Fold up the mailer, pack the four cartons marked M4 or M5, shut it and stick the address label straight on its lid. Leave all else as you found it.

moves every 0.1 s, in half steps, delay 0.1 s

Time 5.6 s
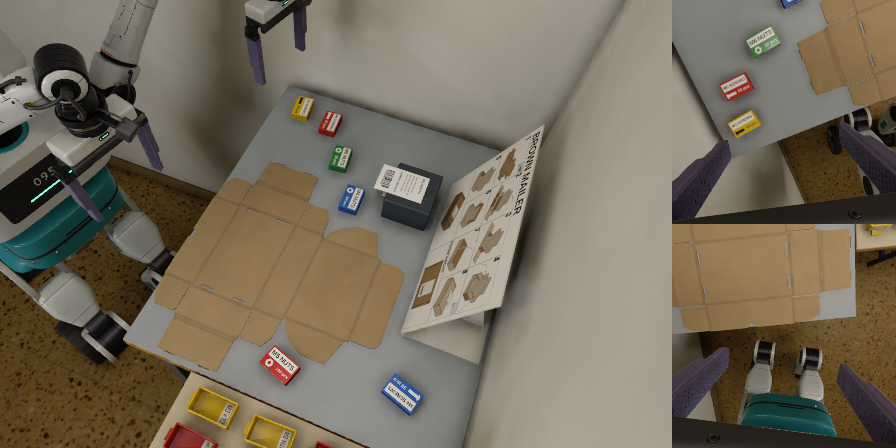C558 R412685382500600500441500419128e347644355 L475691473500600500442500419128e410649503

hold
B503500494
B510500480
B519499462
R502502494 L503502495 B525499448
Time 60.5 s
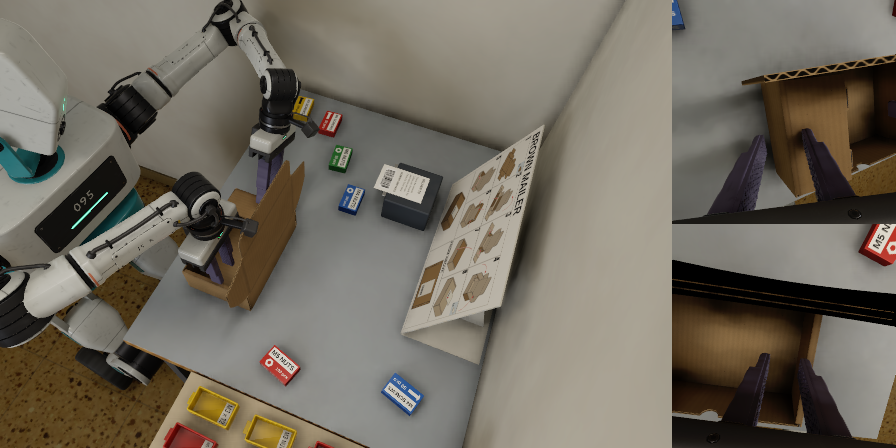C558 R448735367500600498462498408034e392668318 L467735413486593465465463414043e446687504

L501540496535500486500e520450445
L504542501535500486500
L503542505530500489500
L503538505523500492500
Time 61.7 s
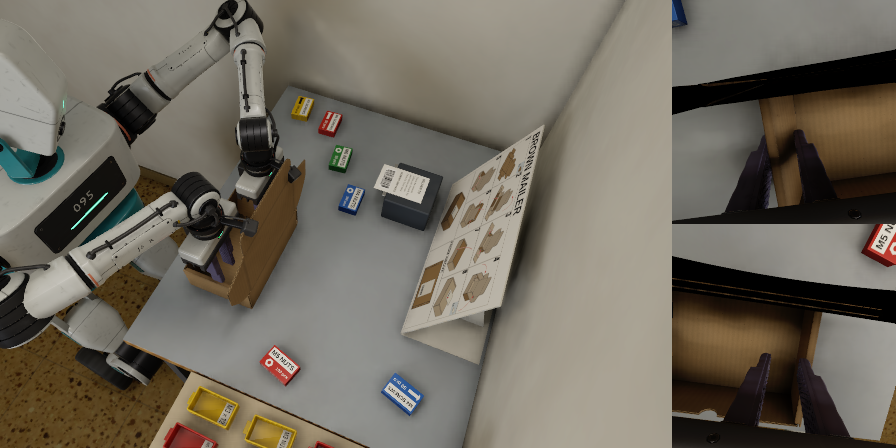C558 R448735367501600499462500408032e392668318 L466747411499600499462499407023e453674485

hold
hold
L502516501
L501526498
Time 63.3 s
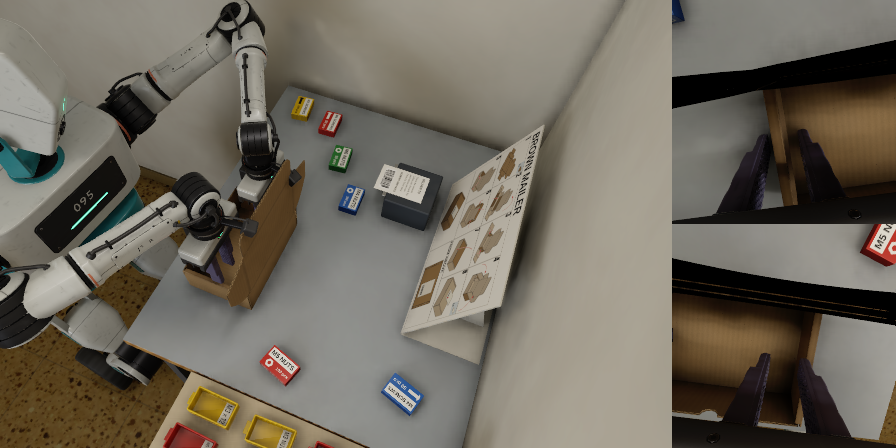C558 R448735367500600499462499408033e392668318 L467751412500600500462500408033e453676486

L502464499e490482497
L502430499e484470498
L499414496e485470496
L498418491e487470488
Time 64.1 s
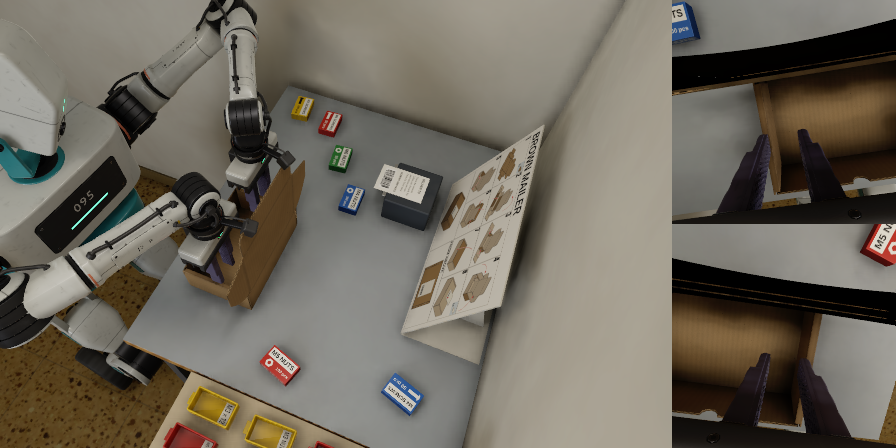C558 R448735367500600499462499408033e392668318 L464732407500600500462500408033e450667481

L502530499
L502526499
L502530499
L502534501
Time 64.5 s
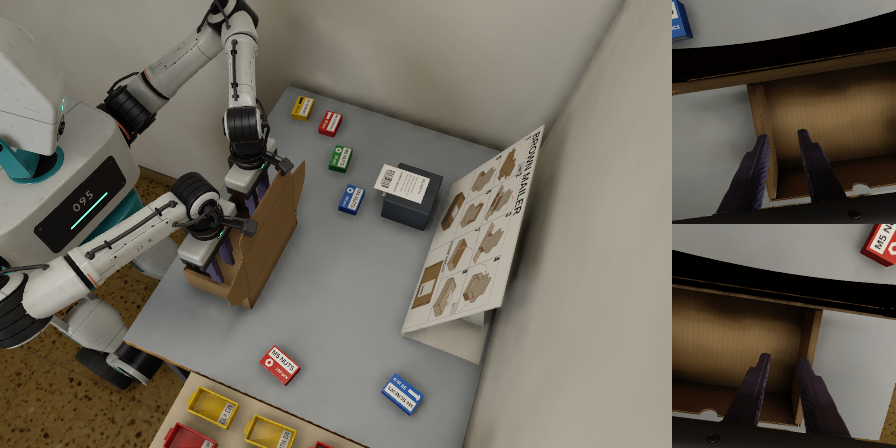C558 R448735367501600499462500408033e392668318 L464735406501600500462500408034e451668480

hold
hold
hold
R499498496 L502508501
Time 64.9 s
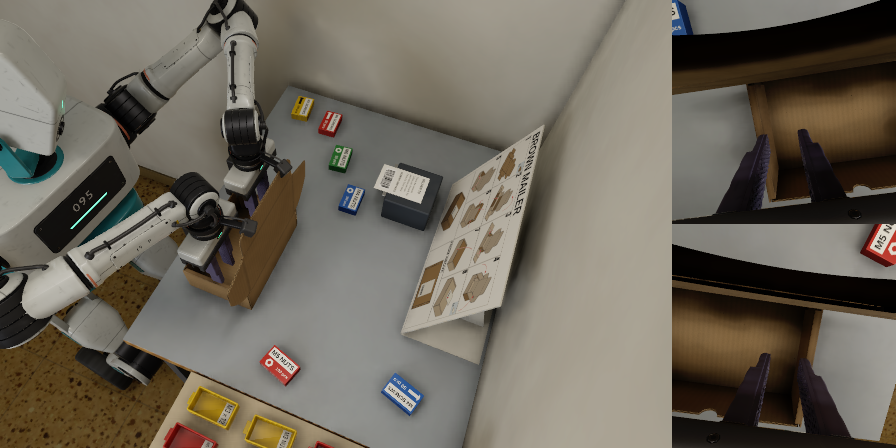C558 R448735367501600499462500408033e392668318 L464735406502600501462502408034e451667479

R498472493 L505482503
R492442483e479474494 L513446522e484490523
R481426470e469466486 L523420547498498501500
R464442447e459474460 L538444578498488499500
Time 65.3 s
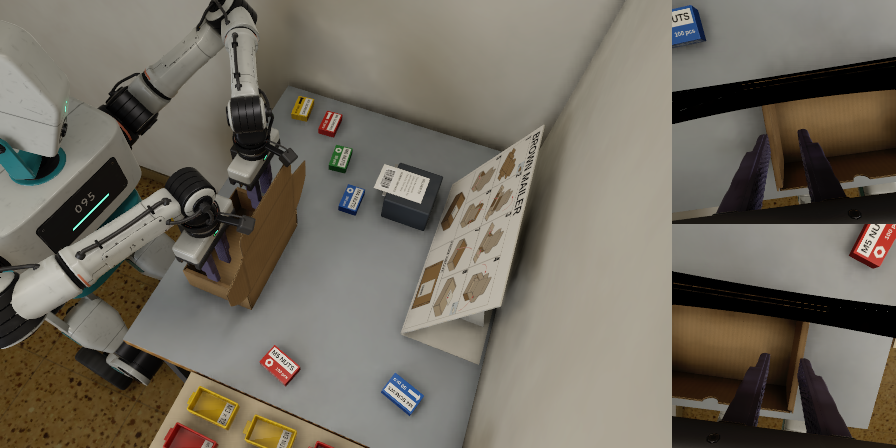C558 R446724363500600500462500407034e388663316 L467725412500600500462500407033e448666484

R453466428e448486437 L550482600500476500529
R448478420502500501500e439496426 L554500609500456500500
R447482418504500499500e434502427 L554502609502436501500
R451486425504500499500e438508436 L554504609502426501500
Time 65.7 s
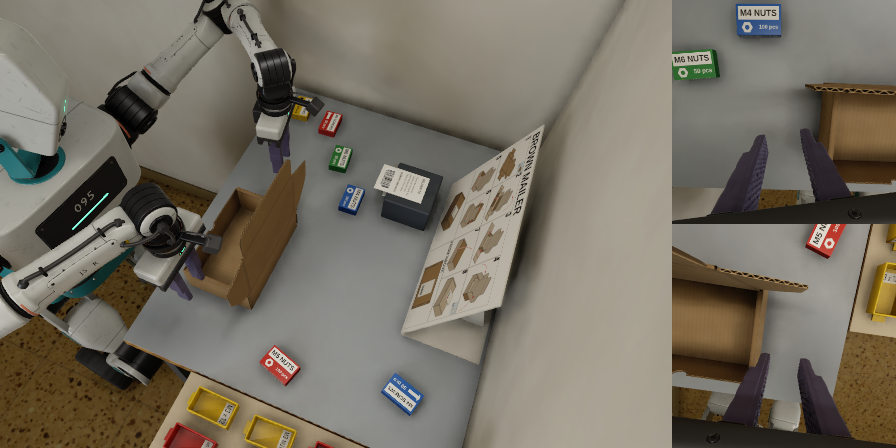C558 R437718348501600501462502407034e378662305 L477722432500600499487499401050e445672495

R459490436504500499500e447510449 L556504610502424499500e488550545
R468492450e458508462 L556504612502422499500
R475494462502500501500e469506475 L556504612502422499500
R485496478 L556502612502424499500
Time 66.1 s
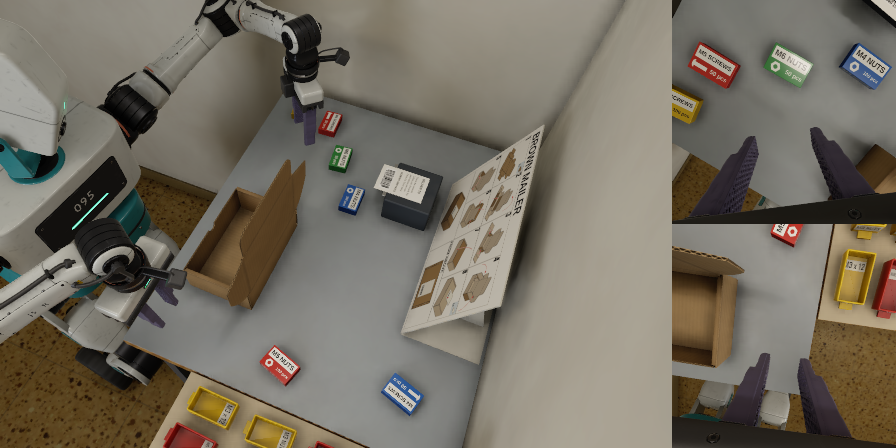C558 R428716335502600505462505408034e366664293 L489723456500600499543499410062e441682506

R496500493 L556506612504424501500
L553518607504424501500
L548536595502428499500
L533556562502446499500
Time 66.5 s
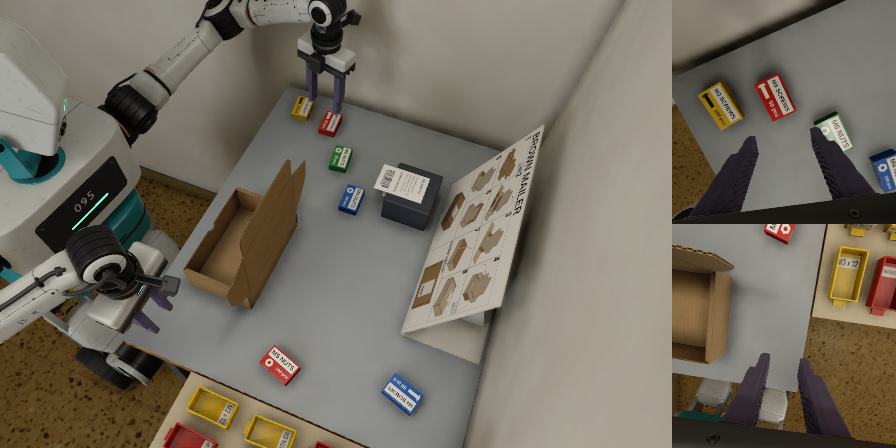C558 R427716334502600505462506408034e363664291 L501725479499600499585500448062e440687510

L517568529502468499500
L506546510502486499500
L501516502502496499500
hold
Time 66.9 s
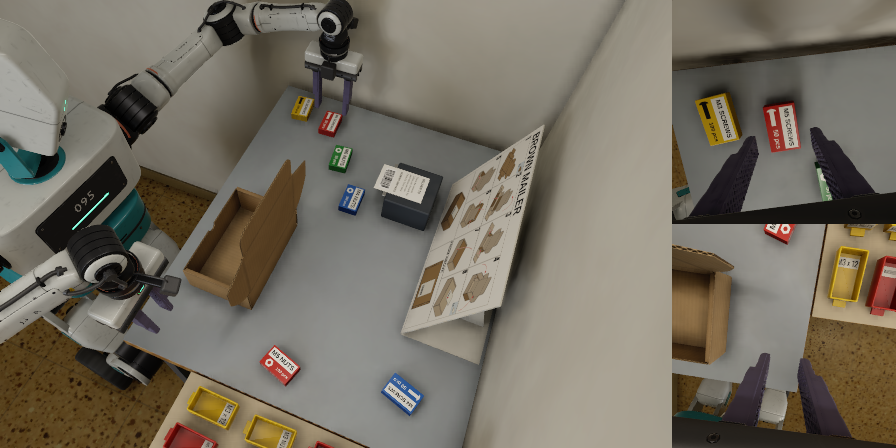C558 R427716334502600505462505408034e363664291 L504736485499600500594500467062e439694512

L500500500
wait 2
R498500499
L498500501
R498498499
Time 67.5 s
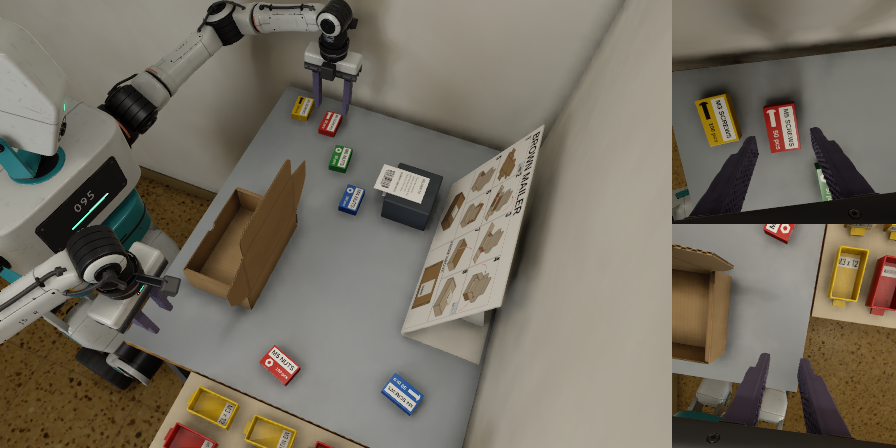C558 R427716334502600505462505408034e363664291 L504736486500600500594500467062e438694512

hold
hold
hold
L501534498500498500497
L503566497
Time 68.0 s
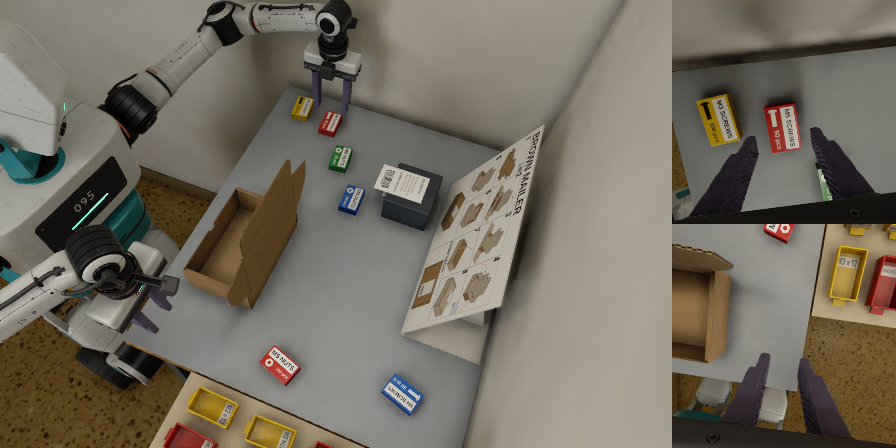C558 R426715333502600505462505408034e363664291 L503736486500600500594500467062e438694513

L502568499
L500552500
L498536501
L500522500
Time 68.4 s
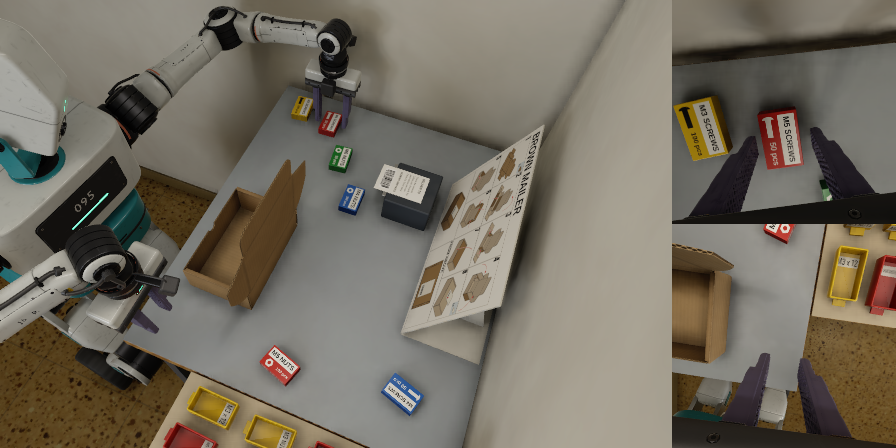C558 R426715333502600505462505408034e363664291 L504749485500600500595500468062e437699514

L500510500
L500502500500500500497
L500500500
L500500500500500500497
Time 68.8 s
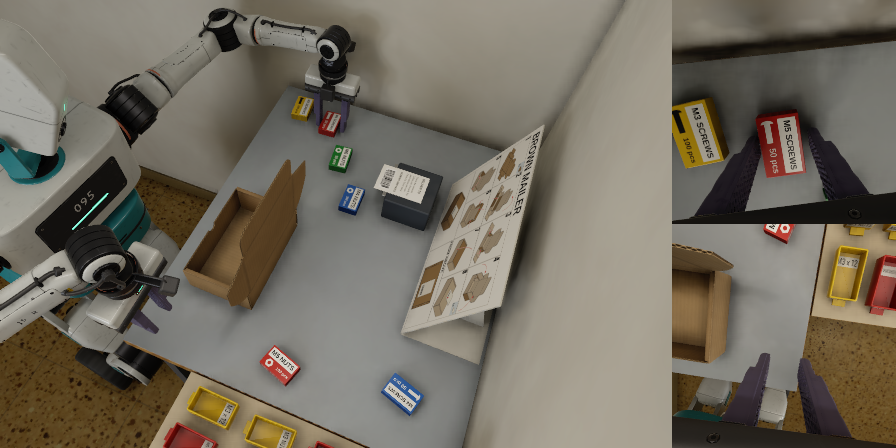C558 R426715333502600505462505408034e363664291 L504752485500600500595500468056e437700515

hold
L500500500500500500497
hold
L500500500500500500497
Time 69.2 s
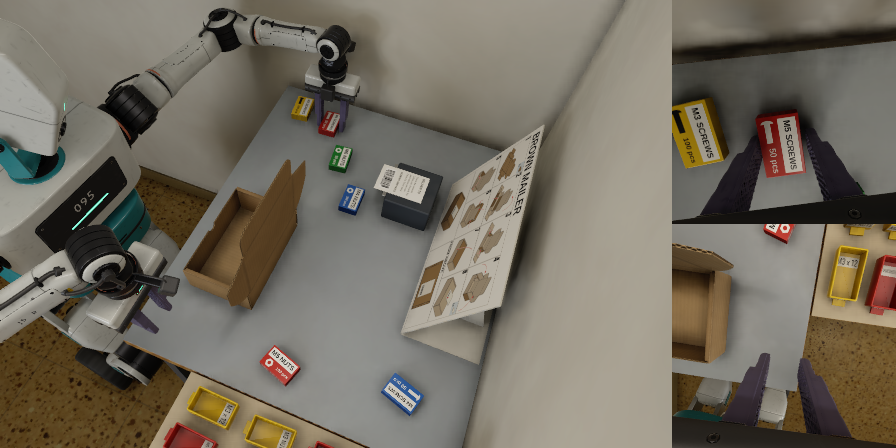C558 R426715333502600505462505408034e363664291 L504752485500600500595500468050e437700515

hold
L500500500500500500497
hold
L500500500500500500497
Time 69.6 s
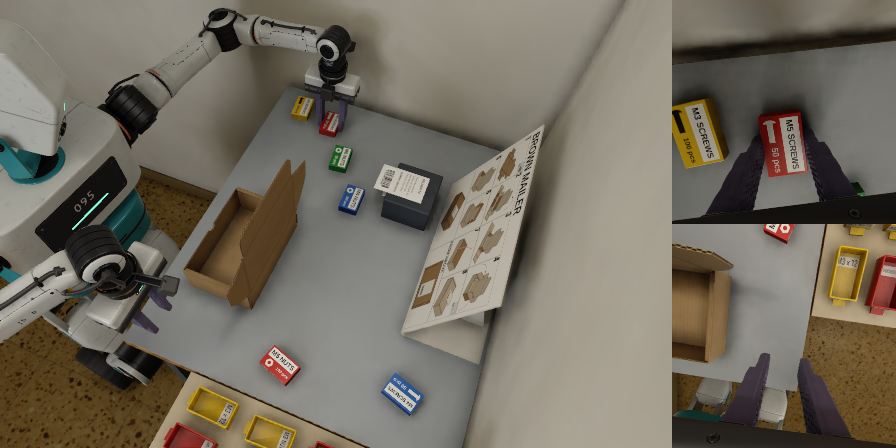C558 R426715334502600505462505408034e363664291 L504752485500600500595500467045e437700515

hold
L500498500500500500497
L500484500
L500466500500500500497
L501444498
L500432500
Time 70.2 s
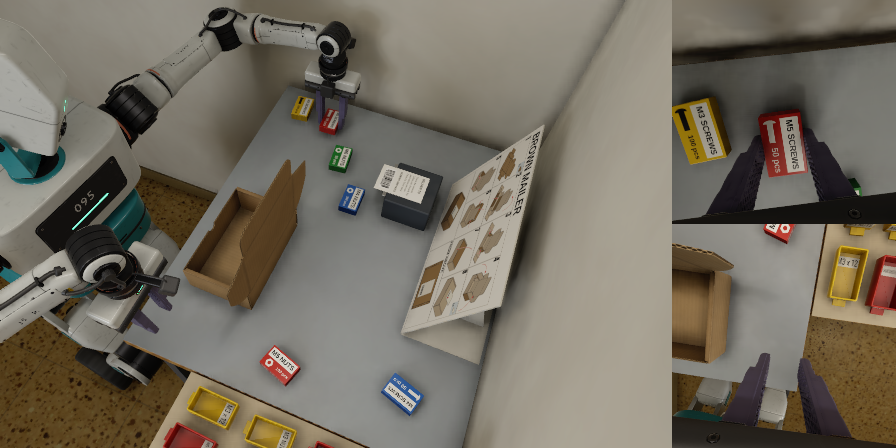C558 R426715334502600505462505408034e363664291 L504747486500600500595500468044e437698514

L500452500
hold
hold
hold
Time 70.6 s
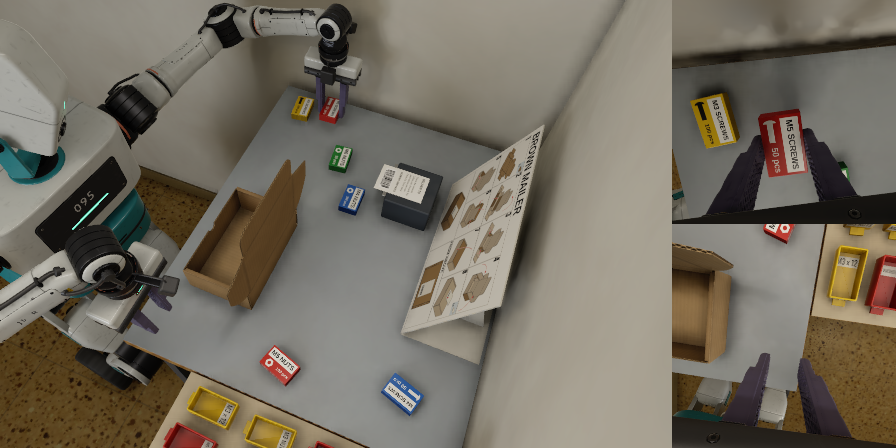C558 R426715333502600505462505408034e363664291 L504739485500600500595500467044e438696513

L497450495500510500500
L493408486500524500500
L478416451501544498500
L460448417500562500500e504468486
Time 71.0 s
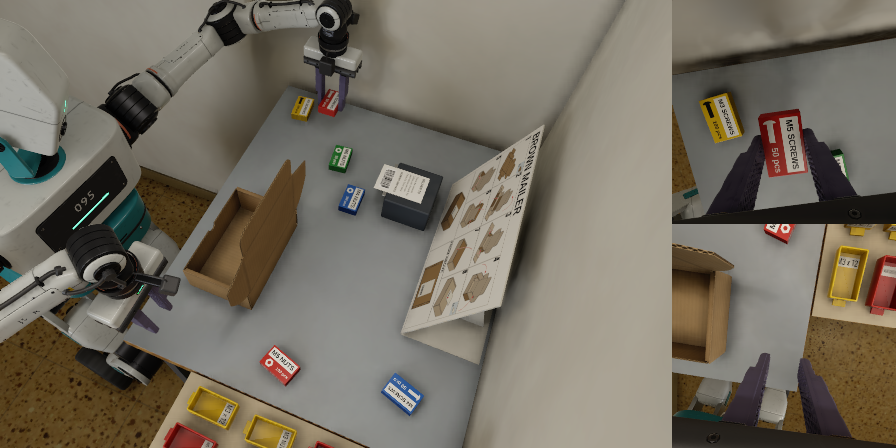C558 R426715334502600505462505408034e363664291 L503729484500600500591500459044e440692511

L450474400500570500500e503472488
L445490393500570500500e505478487
L444500388499570502500e511478480
L444500388499570502500e515472473
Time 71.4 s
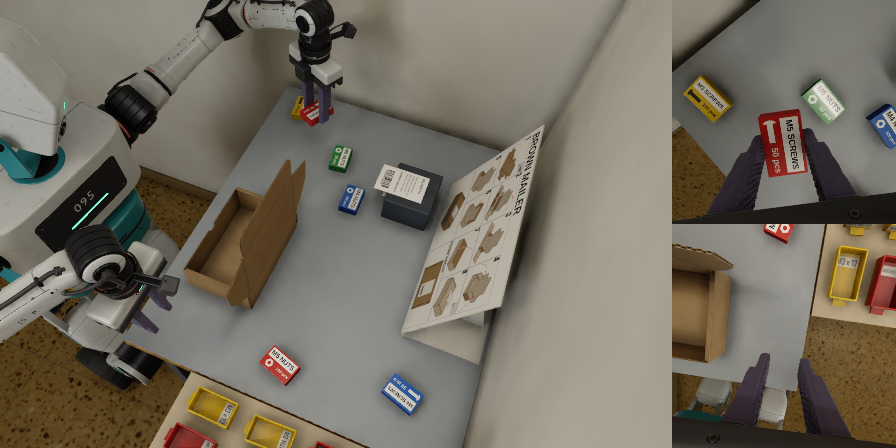C558 R426715334502600505462505408034e363664291 L493722463501600501560500420044e441686508

L444500388499572502500e519468466
L444500388498572501500e521466458
L444500388498570501500e523464450
L444498388498568501500e523462442
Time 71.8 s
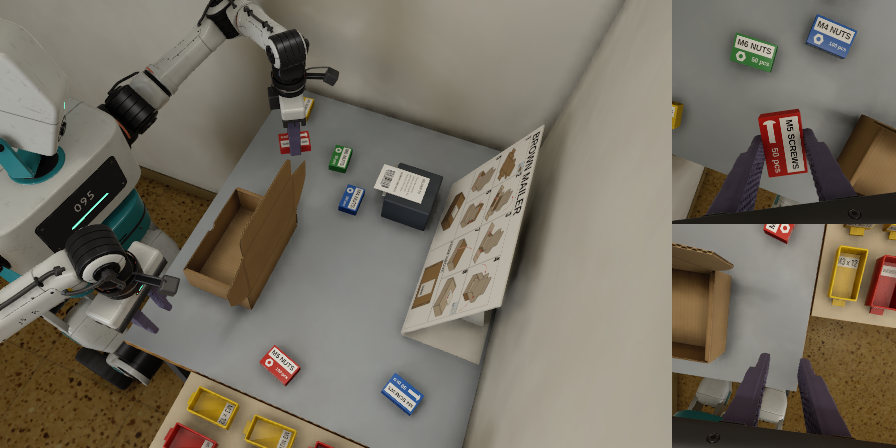C558 R426715334502600505462505408034e363664291 L481721439501600501510501401044e445679500

L444498388499560502500e523460434
L444502388499548502500e524462426
L446508389498528501500e520464423
L451522396e516470424
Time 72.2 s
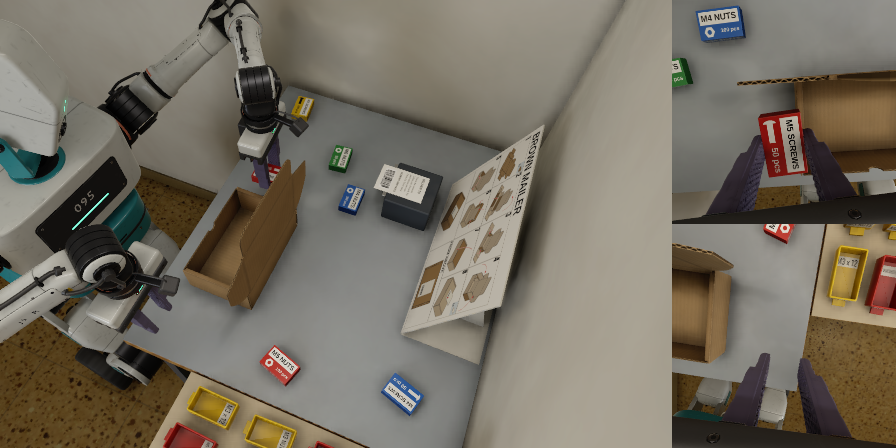C558 R426715333502600505462505408034e363664291 L468721415501600501465501406044e450670485

L464560423
L483594454
L495600480
L500588494e517528498
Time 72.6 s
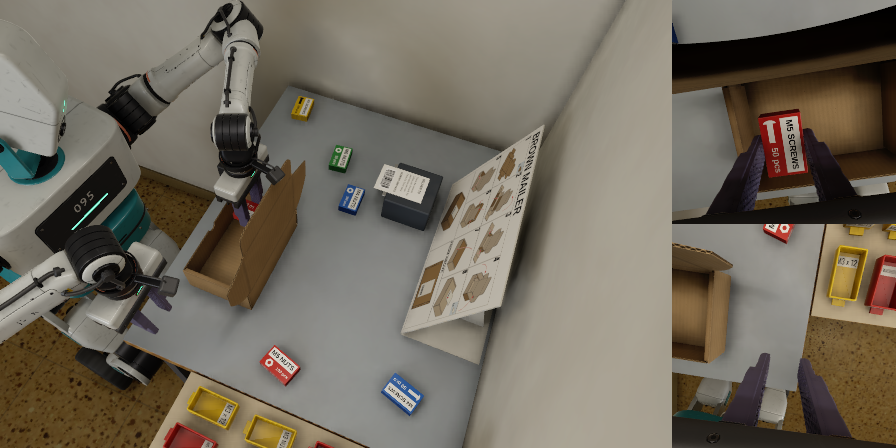C558 R426715333502600505462505408034e363664291 L461733398501600501461501408044e455668472

L501568498e510520501
L502550501e508516500
L502532501
L500516500500500500518
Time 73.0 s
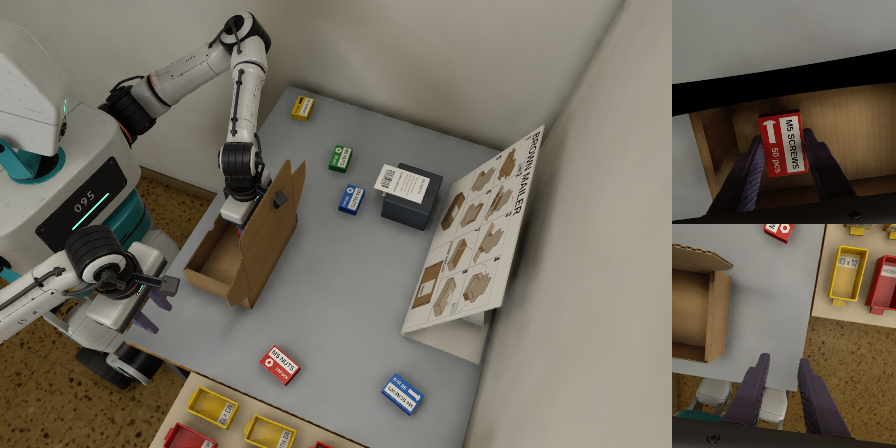C558 R426715333502600505462505408034e363664291 L461749397500600500462500408044e458673472

L500506500
hold
hold
L500494500
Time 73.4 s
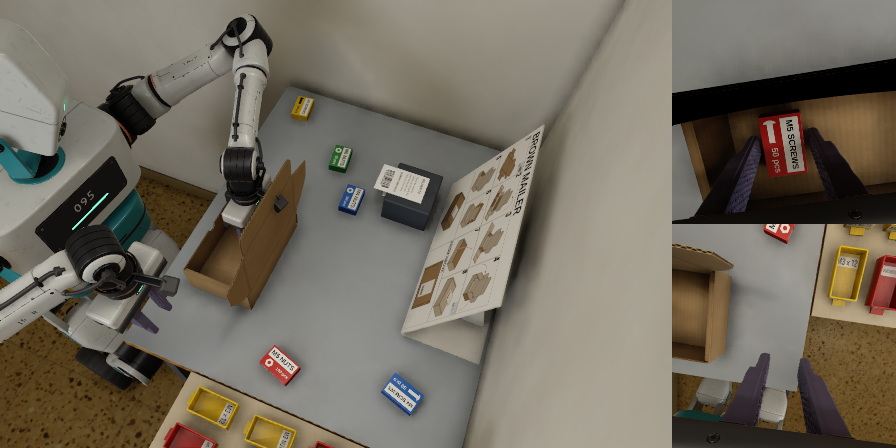C558 R426715333502600505462505408034e363664291 L461751397500600500462500408062e458674471

L500462500
L500428500
L499404502
L502396509e478464507
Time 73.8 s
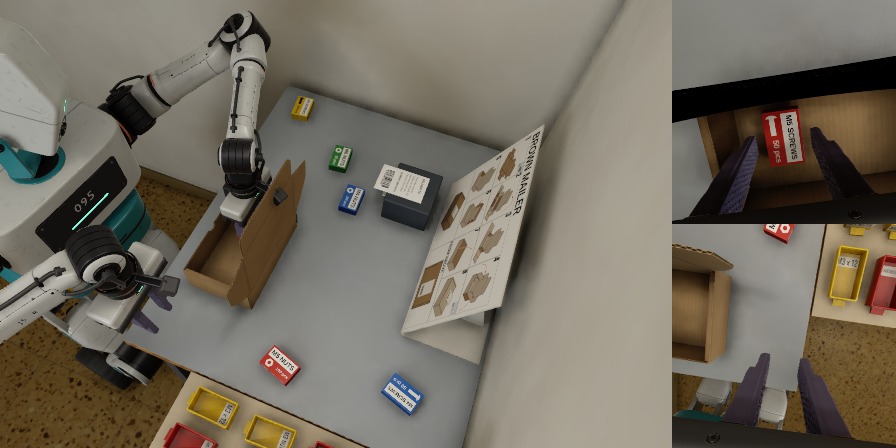C558 R426715333502600505462505408034e363664291 L461743397500600500462500408062e457672472

L511410538500498500500e475476531
L521434572500492500497e477498558
L531468597500468500500e475518578
L534494608502446501500e474532584
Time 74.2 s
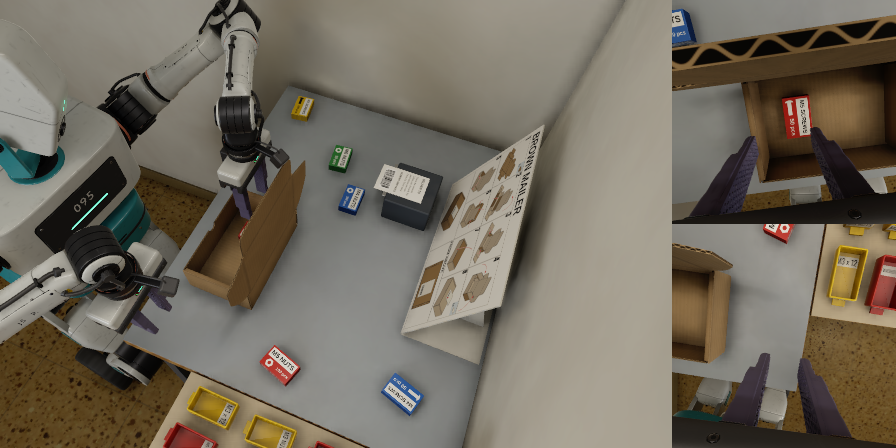C558 R426715333502600505462505408034e363664291 L463724405500600499464500407062e452667479

R500500500 L535506610502436501500e472540582
L540506608502434501500e473542572
L561506592502432501500e482532547
L584506567502432501500
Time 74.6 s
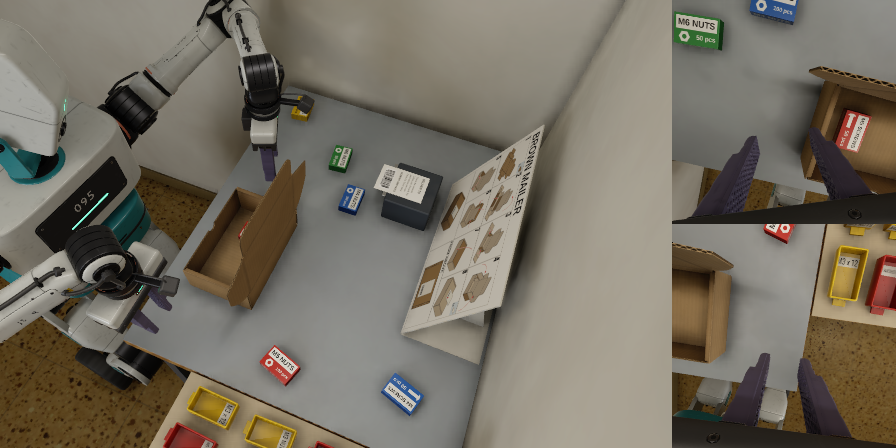C558 R426715334502600505462505408034e363664291 L471723429500600499509499400059e446676498

L601502526502432499500
L609502487504432499500
L610500460502434499500
L609504448502434499500e540468401
